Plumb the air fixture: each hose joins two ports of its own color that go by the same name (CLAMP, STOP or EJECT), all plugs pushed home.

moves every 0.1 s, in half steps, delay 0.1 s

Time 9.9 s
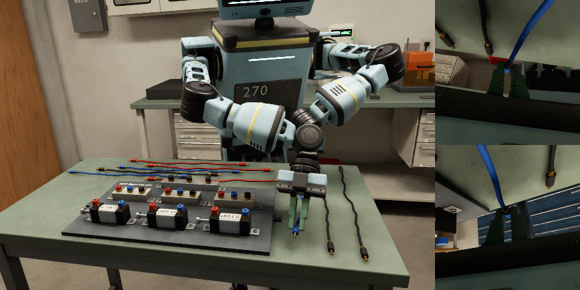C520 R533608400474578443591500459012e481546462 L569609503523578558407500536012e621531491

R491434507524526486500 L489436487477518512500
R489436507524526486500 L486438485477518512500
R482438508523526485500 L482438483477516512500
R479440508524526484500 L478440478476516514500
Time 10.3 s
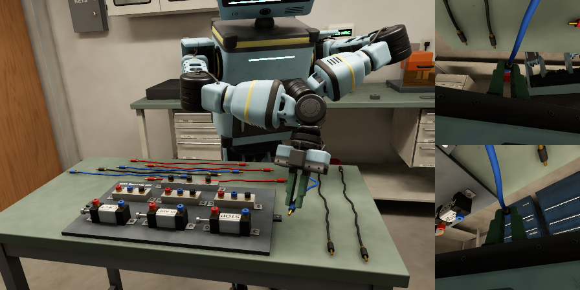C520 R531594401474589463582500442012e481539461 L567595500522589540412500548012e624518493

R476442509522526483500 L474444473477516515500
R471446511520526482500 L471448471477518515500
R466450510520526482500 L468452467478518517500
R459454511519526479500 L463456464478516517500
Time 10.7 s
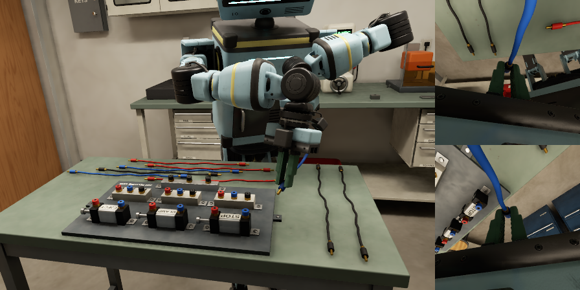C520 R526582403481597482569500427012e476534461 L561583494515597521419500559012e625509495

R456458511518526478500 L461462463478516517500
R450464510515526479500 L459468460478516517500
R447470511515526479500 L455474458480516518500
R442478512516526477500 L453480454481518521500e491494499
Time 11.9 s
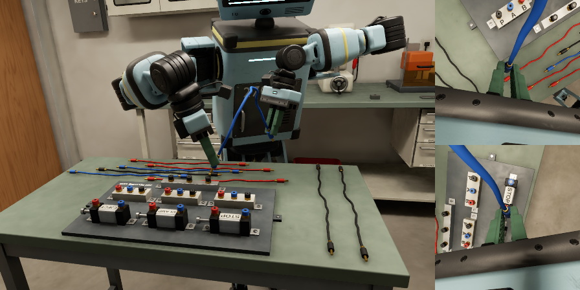C520 R488571412534594506517499402012e434538472 L530575463471594482446500584012e620511493

R440522518503526472500 L437526445485516526500
R443526518503526472500 L436530444487516527500
R448528518500526472500 L433534444488516525500e467558490
R451534516497526473500 L432538446489516526500
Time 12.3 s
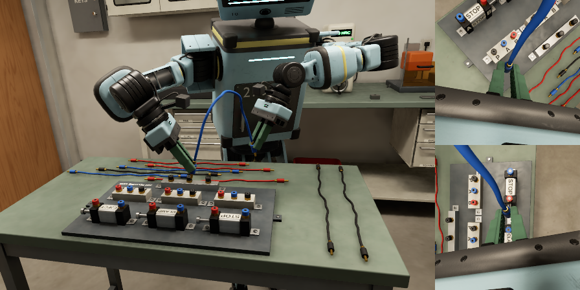C520 R475577416554584499498500400012e418543485 L516581451451584478458500591012e616523490

R456538516497524473500 L433540452489516526500
R466540510498522476500 L448542462491514523500
R476534505497518482500 L462536473493510519500
R489520503497510489500 L482522487
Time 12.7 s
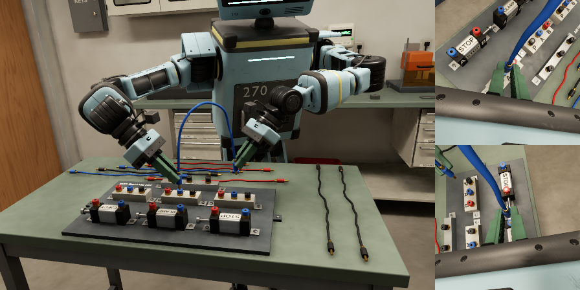C520 R466585419567573487481500402012e407544498 L504589441435573478469500595012e607538489

R497508501 L495508497498502503500
hold
hold
hold
R499520506 L502522508
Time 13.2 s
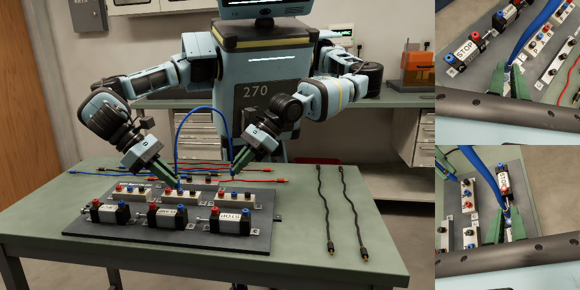C520 R466586419569570484478500402012e406545501 L502591440433571478470501595012e606542489

R500538512 L504542514
R501544510 L503548511502500501500
R501534503 L501534503
R500524500 L502524501
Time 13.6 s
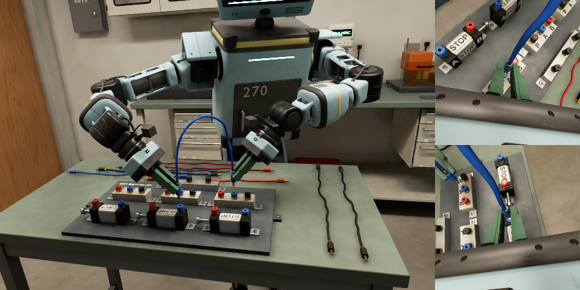C520 R466593420569571484478500402012e405546502 L503598442433571479470500595012e607546490

R500516500 L499516502
R500514500 L500514500
R500514500 L500516500
R500516500 L502516501
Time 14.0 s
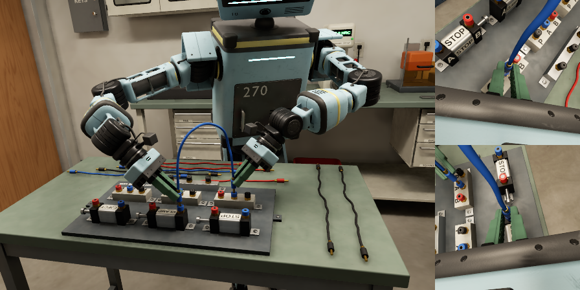C520 R466597420569571484478500402012e406548502 L503602442432571479470500595012e606549490

R497520501 L502518501
L502518501
R497518501502500504500
hold
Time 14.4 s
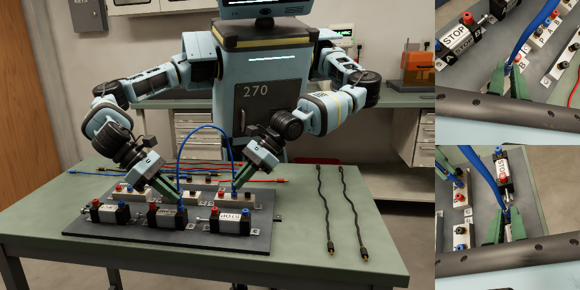C520 R466598420570569484478499402012e406548502 L503604442431569478470500595012e606550491

hold
hold
R499526502503500506500 L503524499501500494500
R501540503504498509500 L504538498503500490500
R501552505504498509500 L505550499504500489500
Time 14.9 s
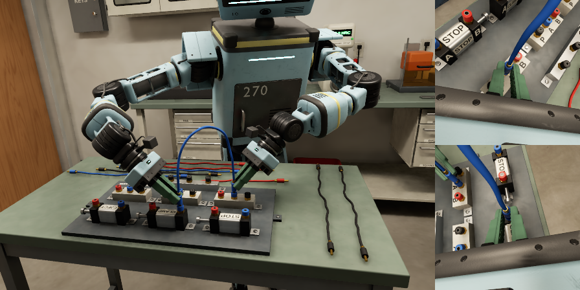C520 R466599420569570484478500402012e406549502 L503605442432570478470501595012e606550491

R501560505507498509500 L508558498505500487500
R501558505508498510500 L508556498
hold
hold
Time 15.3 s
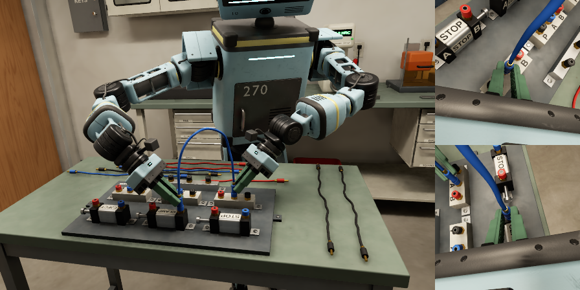C520 R466600420569570483478498402012e407549501 L503607442432570478470501595012e605552491

hold
R501532503508498507500 L504526498505500491500
R499516502507498504500 L501512498505500496500
R500504500503500502500 L500502500504500498500
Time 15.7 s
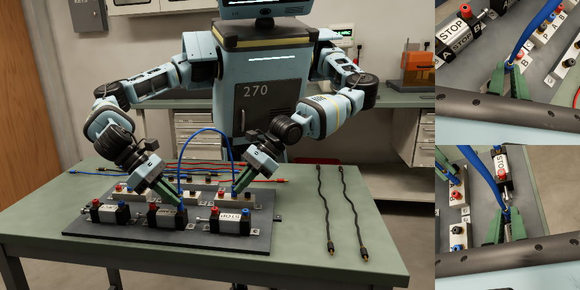C520 R466600420569570483478499402012e407550501 L503607442432570478470501595012e605552491

R500496500502500501513 L498496499501500498513
hold
R497494501 L500494500
R489490503 L511490504
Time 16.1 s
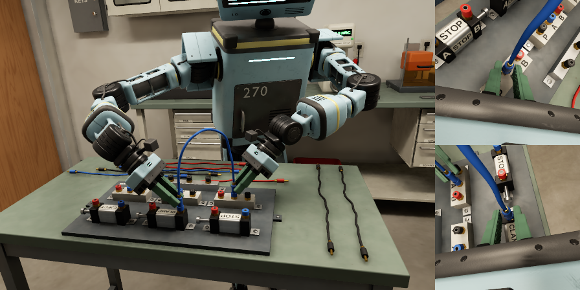C520 R466600420569571485478500402025e406549501 L503607442432571478470500595025e606551491

R481478505 L521478508
R486456504501498503500 L518454506501500498500e522462494
R496434502501494505500 L509434505503498495500
R505418503502486513500 L507418509505490487500
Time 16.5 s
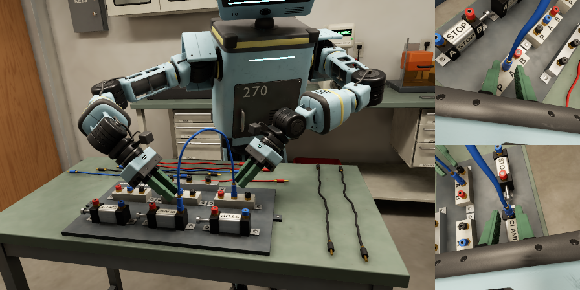C520 R463594421569571485479500402025e405546503 L506601443433571478470500595025e609547490

R512412507503478523500 L510412511508484479500
R520408509503474527500 L517408515510482476500
R523410511503474527505e529474450 L523410520512482475505
R531416514503474527500e535472449 L531412525512482475500
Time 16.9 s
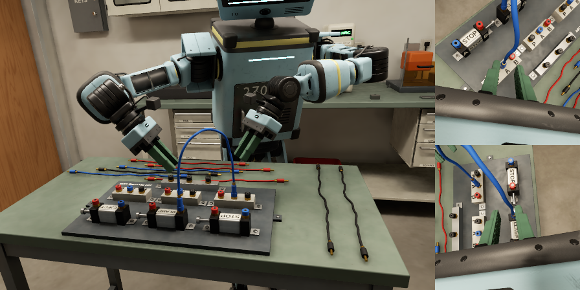C520 R465575422559580495493499400025e408542497 L508581445445580476460500592025e609529488

R539422516500474528500 L539418532512482475500
R549428519498474527500 L547424539513482478500
R557438522498474527500 L554436543515482479500
R566448522496474526500 L560444547515484479500
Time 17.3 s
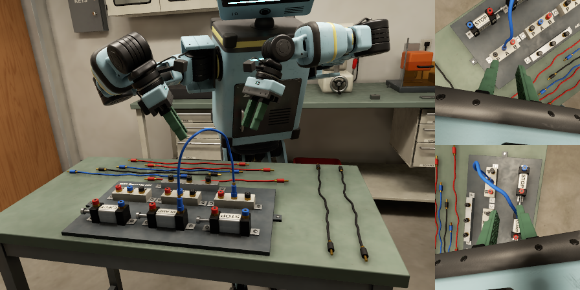C520 R473557426542591505512499401030e416536486 L516563452464590477448500585030e608511490

R571458521495474525500e552456454 L566454553516484477500
R577472520494472526500e550440462 L573466557518482478500
R582482518492474525500e553434466 L576478561518482478500
R584498515491474523500e558440469 L577494562519482479500e537470520
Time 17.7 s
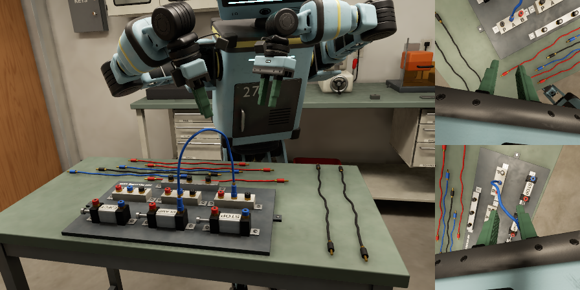C520 R488547430522597507531500405030e427526476 L530552463481597484437500578030e614500495

R584510510490474522500e564446470 L578504560520482482500e538478518
R585520506489474523500e571458470 L577516559520482482500
R585532501487474522500e579478468 L577528559520482482500
R583540493485474521500 L573536557520482482500
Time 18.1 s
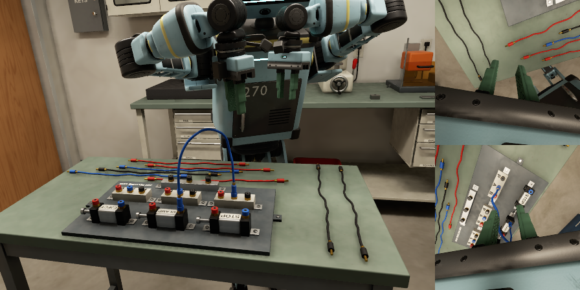C520 R506549433503600502549500413030e442515469 L546552477497600496427500568030e622495499

R582550488485474521500 L569544557522482483500
R577562483484474519500 L565556552524482484500
R572564475483474518500 L559558546523482485500
R565568469483474518500 L552562542523482485500
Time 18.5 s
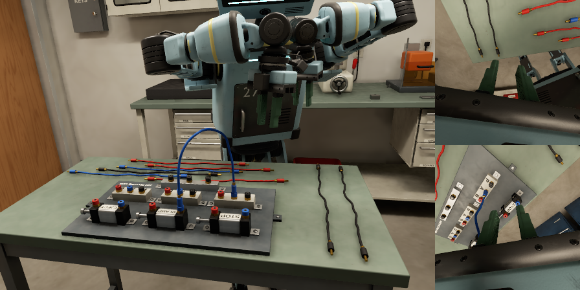C520 R524559430488599490565500424030e460515463 L561561489509599512418500558030e631498501

R561570464481474517500 L548566537523482485500
R555572458479474516500 L542570532524482486500
R551574453477474515500 L535570527524482486500e508540491
R546574450477474515500 L528570523523482488500e506544490
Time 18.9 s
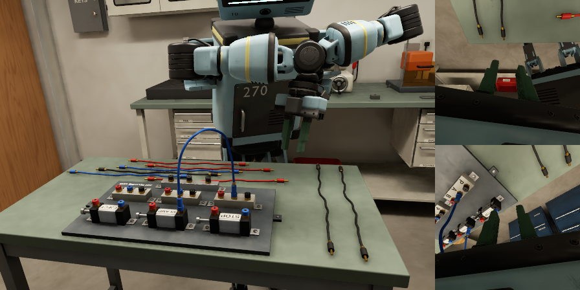C520 R537573423478594473579500438030e477520461 L572575497516594531411500546030e635506500

R540574447476474514500 L523572520524482491500e504552489
R535578444477474512500 L519574516526480492500e500558488
R531574439476474509500 L515572511524482491500
R525574438476474509500 L511572509524482491500
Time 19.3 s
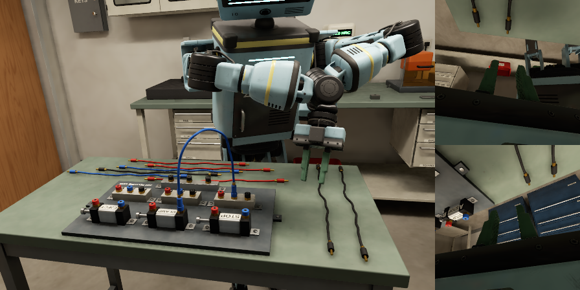C520 R547589411476585453589501454030e489528461 L577590502517585550406500533030e636517498

R520576438476476509500 L508570507525482494500
R517564443478478506500 L503560502522484494500
R513548454482482503500 L502548501516488496500
R504528474488490500500 L500526500508494498500
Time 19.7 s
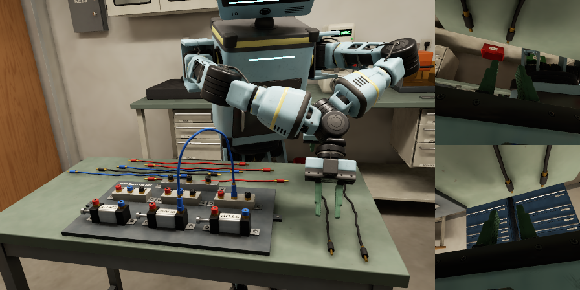C520 R552604398480574436596501471030e497538464 L579605504514573566402500520030e634530496

R499510490496496500500 L500510500
hold
hold
hold
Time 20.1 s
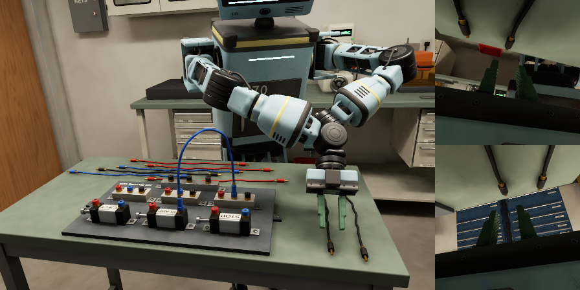C520 R552607395483571431597500476030e498540464 L579609504513571569402500518030e633533495

hold
R498526496500500500494 L505524503500504500494
R497550494 L508550507500510500500
R499554495 L506552506
R499534497 L502536501
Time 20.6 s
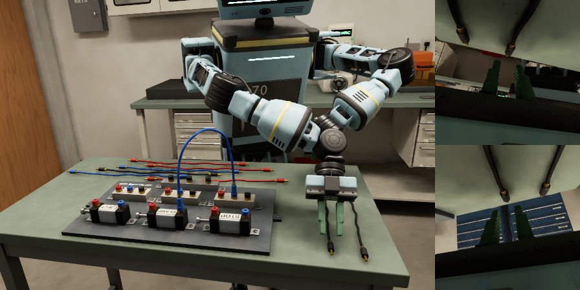C520 R552613394483571431597500476024e500544465 L580614504515571569402500521024e632537495

R502522501 L500524500
R501518503 L500518500
hold
hold
